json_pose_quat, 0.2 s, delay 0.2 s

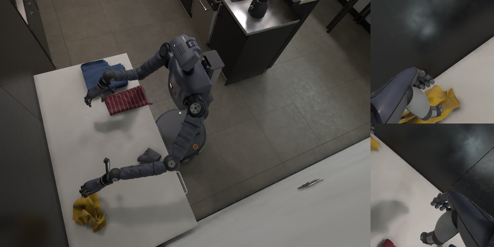R 607 -162 923, 17 9 -98, 97 18 19, 70, tips 15 5 124, 21 89 125, 4 89 125, -12 90 121, -27 90 109. L 781 355 873, 38 0 -93, -93 0 -38, 54, tips 15 -12 124, 21 -82 125, 4 -82 125, -13 -82 122, -28 -85 109. Base. Camera 482 687 2252, -26 -34 -90, -91 39 11
{"right": {"position": [0.607, -0.162, 0.923], "rotation": [0.039, 0.633, 0.767, 0.091], "gripper": 0.070, "thumb": [0.015, 0.005, 0.124], "index": [0.021, 0.089, 0.125], "middle": [0.004, 0.089, 0.125], "ring": [-0.012, 0.090, 0.121], "little": [-0.027, 0.090, 0.109]}, "left": {"position": [0.781, 0.355, 0.873], "rotation": [0.136, -0.696, 0.692, -0.135], "gripper": 0.054, "thumb": [0.015, -0.012, 0.124], "index": [0.021, -0.082, 0.125], "middle": [0.004, -0.082, 0.125], "ring": [-0.013, -0.082, 0.122], "little": [-0.028, -0.085, 0.109]}, "base": [0.000, 0.000, 0.000]}

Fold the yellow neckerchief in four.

{"right": {"thumb": [0.015, 0.004, 0.125], "middle": [0.004, 0.090, 0.125], "ring": [-0.012, 0.089, 0.121], "little": [-0.028, 0.091, 0.109]}, "left": {"position": [0.779, 0.347, 0.859], "rotation": [0.128, -0.697, 0.694, -0.127], "gripper": 0.046, "thumb": [0.015, -0.016, 0.124], "index": [0.021, -0.078, 0.125], "middle": [0.004, -0.077, 0.125], "ring": [-0.013, -0.078, 0.122], "little": [-0.028, -0.081, 0.109]}}
